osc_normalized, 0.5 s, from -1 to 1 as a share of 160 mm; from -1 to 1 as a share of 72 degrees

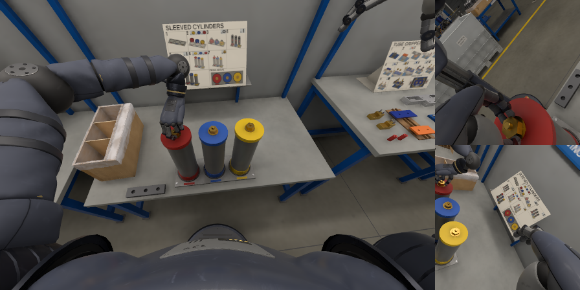R 502 -360 1368, -1 0 -100, 71 70 -1, 96, tips 15 -32 111, 21 124 112, 4 125 112, -12 126 109, -30 121 88. L 483 164 1073, 0 -1 -100, 96 -27 0, 26, tips 15 -25 124, 23 -67 125, 6 -66 125, -11 -43 56, -22 -42 51. Base. Head 0 55. Camera 123 0 1500, 57 0 -82, 0 -100 0

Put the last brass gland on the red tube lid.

[0.000, 0.000, 0.000, 0.000, 0.000, 0.000, -1.00, 0.000, 0.000, 0.000, 0.000, 0.000, 0.000, 0.000, 0.000, 0.000, 0.000, 0.000, 0.000, 0.000, 0.000, 0.000, 0.002, 0.001, -0.010, 0.003, -0.005, 0.111, 0.42, -0.004, 0.152, 0.043, 0.005, -0.070, 0.017, 0.002, -0.074, 0.025, 0.000, 0.000, 0.000, 0.000, 0.000, 0.000, 0.000, 0.000, 0.000, 0.000, 0.000]
